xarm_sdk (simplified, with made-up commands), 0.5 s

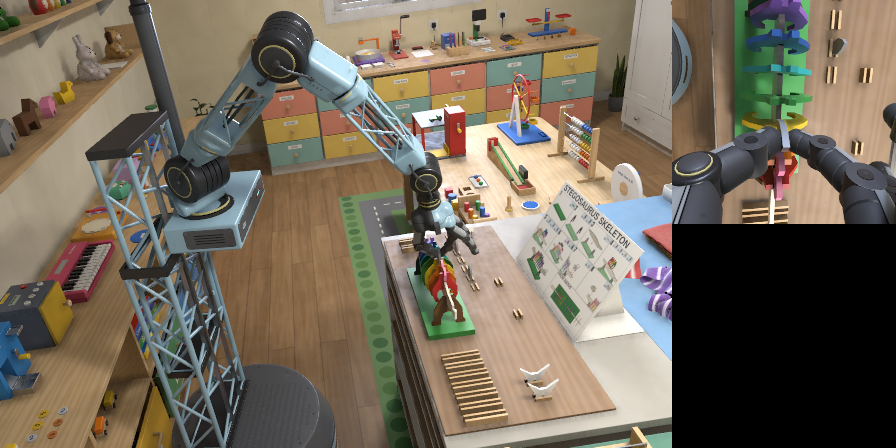R 704 -35 215, 11 21 -97, 98 14 14, 0, tips 0 -13 175, 30 94 176, 0 10 178, -30 94 176. Camera 612 -1371 1071, -12 87 -48, 99 7 -12
arm.set_servo_cartesian([704.1, -34.9, 214.6, 171.7, -11.1, 99.5])
arm.set_gripper_position(1)
arm.move_thumb(0.0, -13.1, 174.9)
arm.move_index(30.3, 94.4, 176.5)
arm.move_middle(0.0, 10.4, 177.5)
arm.move_ring(-30.3, 94.4, 176.4)

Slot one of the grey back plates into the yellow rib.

arm.set_servo_cartesian([704.0, -35.0, 213.6, 171.7, -11.1, 99.5])
arm.set_gripper_position(38)
arm.move_thumb(0.0, -17.1, 174.5)
arm.move_index(30.3, 95.3, 176.4)
arm.move_middle(0.0, 13.9, 177.0)
arm.move_ring(-30.3, 94.7, 176.5)
